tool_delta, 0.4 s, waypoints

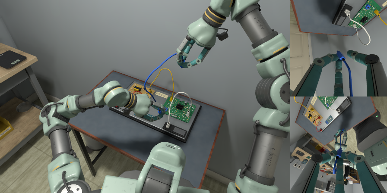R 131 366 537, -38 93 5, -14 0 -99, 5, tips 0 -11 147, 6 9 146, -6 8 146. L 72 619 524, 77 62 16, -32 15 93, 18, tips 0 33 147, 8 -4 147, -8 -4 146. Base. Camera 1744, 1 71 71, 100 -1 0

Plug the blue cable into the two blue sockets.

R500500500500500500522t500538468i487473484m513473484 L500500500500500500482t500462495i496502497m504502497 B500500500
